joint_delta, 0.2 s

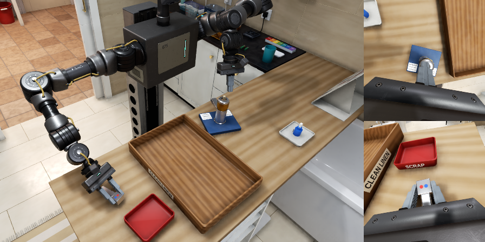R joints 83 97 -104 100 -16 6 -98, 491 -619 875, 78 17 -60, 21 -98 -1, 33. L joints 126 9 -98 109 -71 15 -14, 489 10 1066, 29 -15 -95, -46 -89 0, 0. Torso joints 652. Base. Camera 999 -842 1728, -51 54 -67, 70 71 5

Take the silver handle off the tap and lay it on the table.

R492496491498515494495521 L500500500501500500500500 B500500500
